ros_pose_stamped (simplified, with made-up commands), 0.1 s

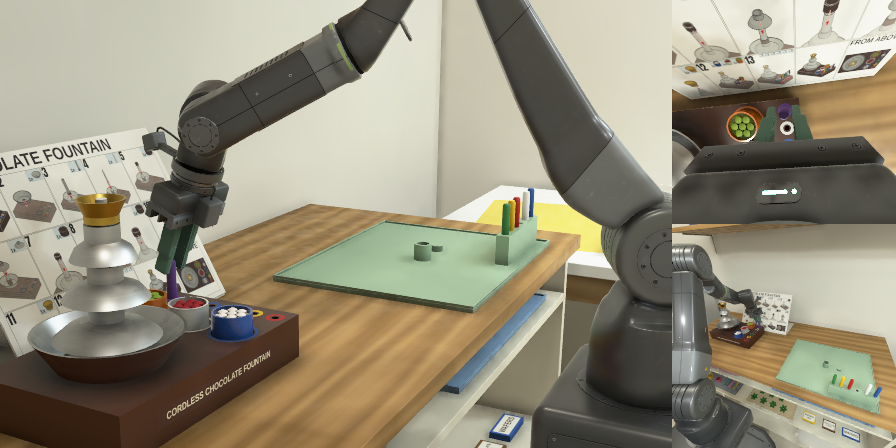R 679 147 954, 35 1 -94, -3 -100 -2, 22. Base. Camera -85 1093 1296, 46 -86 -23, -88 -47 0
pose: {position: {x: 0.6787, y: 0.1467, z: 0.9538}, orientation: {x: -0.984, y: 0.016, z: -0.176, w: 0.005}}
gripper: {position: 0.0223}
base: {forward: 0.0000, left: 0.0000, turn_left: 0.000}

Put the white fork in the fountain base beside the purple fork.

pose: {position: {x: 0.6770, y: 0.1427, z: 0.9752}, orientation: {x: -0.984, y: 0.017, z: -0.177, w: 0.006}}
base: {forward: 0.0001, left: 0.0001, turn_left: 0.000}
